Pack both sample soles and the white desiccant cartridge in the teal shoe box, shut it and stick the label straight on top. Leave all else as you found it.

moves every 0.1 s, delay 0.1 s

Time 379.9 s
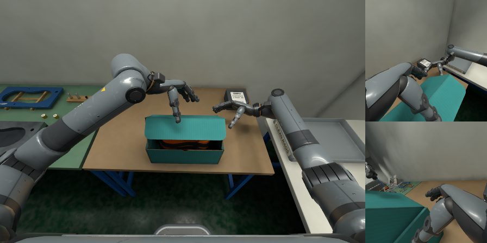C552 R546642367420543459455500589096t517487622i529606623m506607625r482607621e589601280 L509599341542584466451490414096t517513622i529398625m506393624r482394622e406590288 E500552

R497504500 L545511504495499512500
R499501499500500500500 L535509503496499509500
L523506502497499506500
L511503501
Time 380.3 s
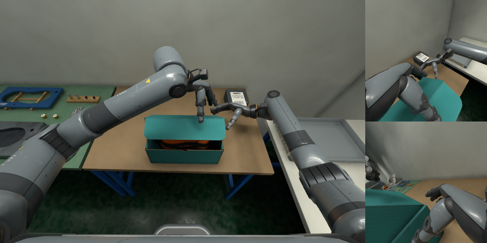C552 R545644367420544459455500589096t517487622i529606623m506607625r482607621e588602280 L523603343530587461454477414096t517513622i529398625m506393624r482394622e421586300 E500552

R499499500
hold
hold
hold
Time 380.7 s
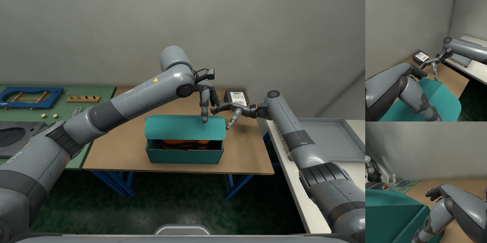C552 R545643367420544459455500589096t517487622i529606623m506607625r482607621e589602280 L524603343530587461454477414096t517513622i529398625m506393624r482394622e422586300 E500552

hold
hold
hold
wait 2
R500501499 L500501499i500499500m500501500
